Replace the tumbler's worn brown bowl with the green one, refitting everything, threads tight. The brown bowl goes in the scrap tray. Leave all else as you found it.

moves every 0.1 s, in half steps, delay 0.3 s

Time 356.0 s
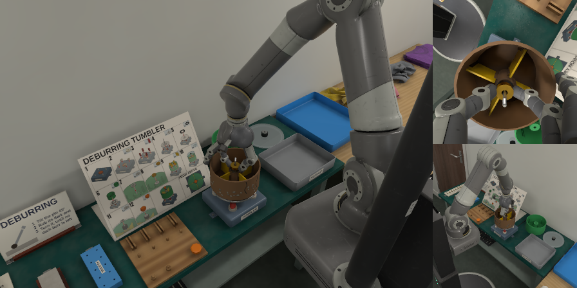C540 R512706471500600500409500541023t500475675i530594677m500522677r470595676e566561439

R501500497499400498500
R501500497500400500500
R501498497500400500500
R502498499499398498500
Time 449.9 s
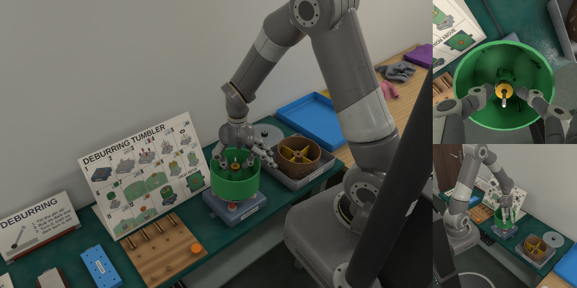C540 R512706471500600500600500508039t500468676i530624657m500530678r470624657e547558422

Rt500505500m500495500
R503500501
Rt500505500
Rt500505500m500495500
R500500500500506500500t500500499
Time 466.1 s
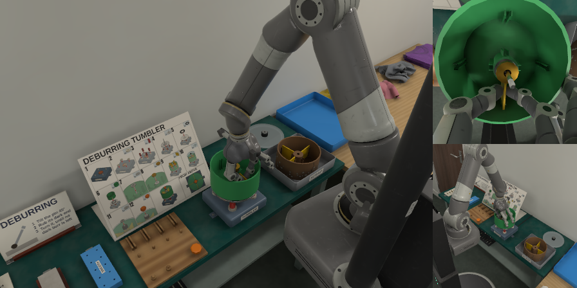C540 R519711462511599505579488560004t500485675i530600673m500512678r470594676e548558422

Ri500518487r500515490
R500496500r500512491
R500476500r500510492
R502452499
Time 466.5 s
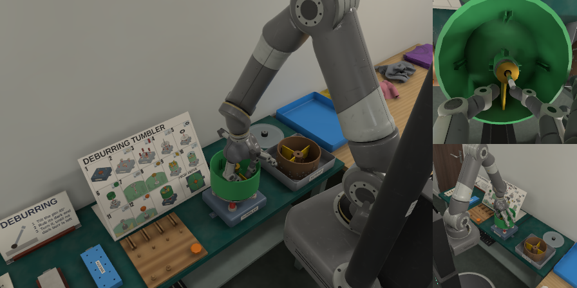C540 R519711462511599505579489560017t500478675i530618662m500519678r470612666e548558423

R502436499
R504432502
R515436521
R533448543
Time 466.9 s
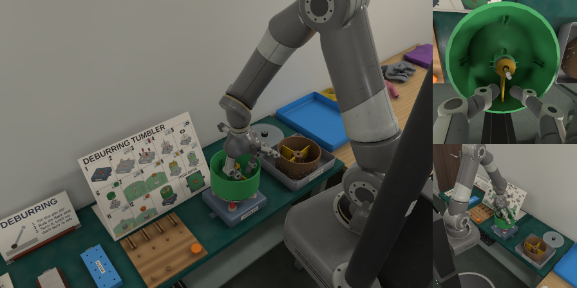C540 R519704462510599505579489560017t500478676i530624657m500519678r470624658e551556419

R553474566498498501500
R565502582
R569522589500496500500
R569530589501494502500
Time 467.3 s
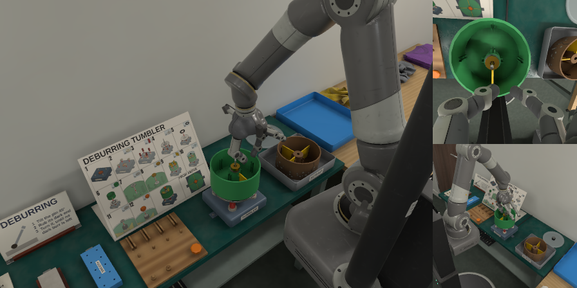C540 R524691469510599505579489561017t500478676i530624657m500519678r470624657e560551413

R569534585501494502500
R569536585501494502500e517526567
R566540584501492502500
R566544584502492503500
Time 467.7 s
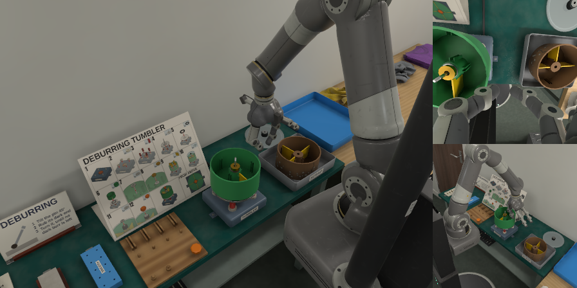C540 R539696488509600504577491564017t500478676i530624657m500519678r470624657e562554423

R565546582502494503500
R564548580503496501500
R563552579503496501500
R558556575503496501500
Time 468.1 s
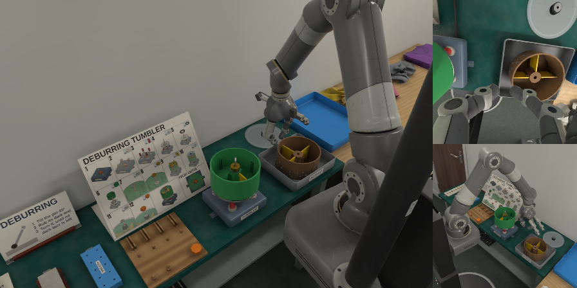C540 R554706507506600504573492568017t500478676i530624657m500519678r470624657e567561439

R545550557
R528540535
R509522515
R500506504
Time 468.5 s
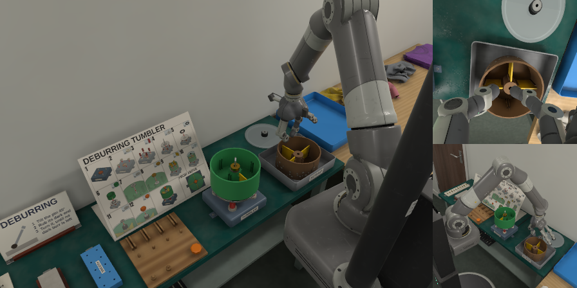C540 R568718524506600505571493570017t500478676i530624657m500519678r470624657e572572455

hold
hold
hold
R500522500
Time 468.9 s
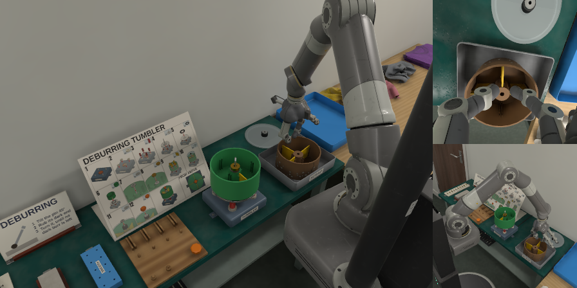C540 R570722527506600505571492570017t500478676i530624657m500519678r470624657e574577460

R503544501
R501556502
R500556500
R499546498
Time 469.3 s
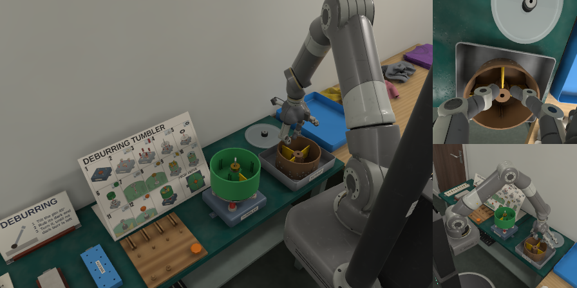C540 R570725527506600506571492570017t500478676i530624657m500519678r470624657e573578461

R500530500
R500514500
hold
R500500500
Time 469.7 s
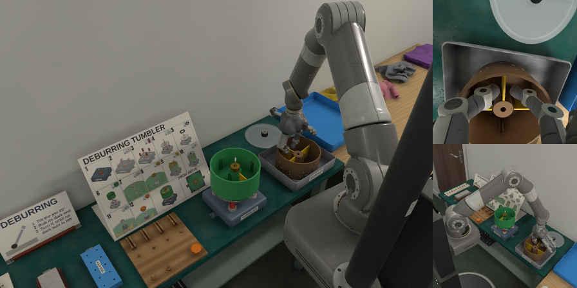C540 R570736527506600505571492570017t500478676i530624657m500519678r470624657e572586466

hold
Rt500503500m500497500
Rt500504500m500496500
Rt500504500m500496500
Rt500504500m500496500
Rt500504500m500496500
